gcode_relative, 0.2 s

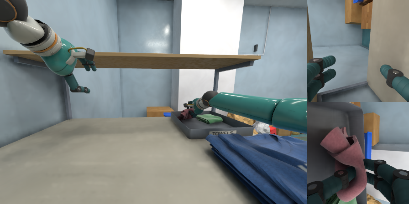R 822 -316 79, 90 -4 -44, 44 -2 90, 6, tips 0 -10 143, 12 13 146, -12 13 146. L 586 183 264, 91 -6 -40, -40 3 -92, 70, tips 0 44 145, 12 -43 147, -12 -43 146. Base. Head -6 9. Camera 194 -9 235, 98 -10 -15, -10 -99 0

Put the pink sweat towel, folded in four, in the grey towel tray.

T1 G91 G1 X-9.3 Y-0.3 Z-8.3 A0.0 B1.4 C0.0 S0.0
T2 G91 G1 X0.0 Y0.0 Z0.0 A0.0 B0.0 C0.0 S69.9
